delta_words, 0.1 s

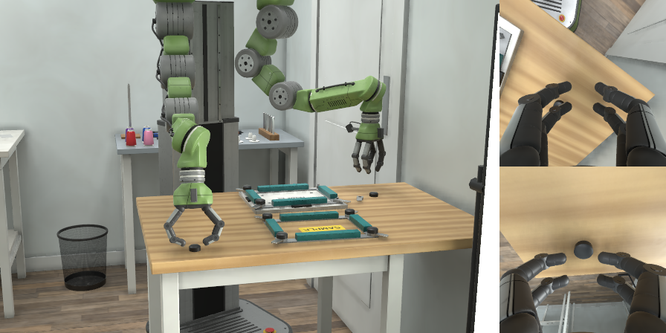R -129 492 1439, 4 96 -27, 99 0 14, 41, tips 18 -29 131, 18 28 131, -18 28 131, -18 -28 131. L 389 434 2061, 0 100 0, 70 0 71, 34, tips 19 25 146, 18 -25 147, -18 -25 147, -18 25 147. Base. Camera 509, 0 20 98, 100 0 0

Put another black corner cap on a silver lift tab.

R down 6 away 1 close 7t500507500i500494500m500494500r500506500 L right 0 open 1t500500500i500500500m500500500r500500500
